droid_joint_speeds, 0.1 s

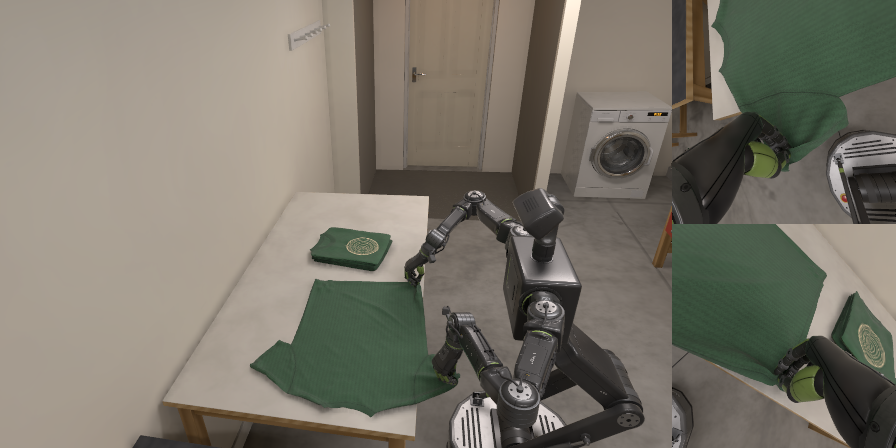R joints 98 66 -106 126 -117 70 -114, 417 -246 34, -18 -1 -98, 98 0 -18, 0, tips 15 49 120, 24 57 125, 3 57 125, -13 53 122, -28 54 109. L joints 83 72 -85 142 76 -91 91, 290 236 40, -41 -15 -90, -84 -33 44, 0, tips 15 -49 121, 19 -59 126, 4 -57 125, -12 -52 122, -27 -53 109. Torso joints 315. Base. Camera 401 1320 1201, 19 -85 -49, -98 -18 -6

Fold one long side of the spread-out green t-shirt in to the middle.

[0.06, 0.00, 0.05, -0.01, 0.10, 0.06, -0.05, 1.00, 0.000, 0.000, 0.000, 0.000, 0.000, 0.000, 0.000, 0.000, 0.000, 0.000, 0.000, 0.000, 0.000, 0.000, 0.000, 0.24, -0.11, 0.21, -0.08, 0.29, -0.23, -0.08, 1.00, 0.000, 0.000, 0.000, 0.000, 0.000, 0.000, 0.000, 0.000, 0.000, 0.000, 0.000, 0.000, 0.000, 0.000, 0.000, 0.000, 0.000, 0.000, 0.00]
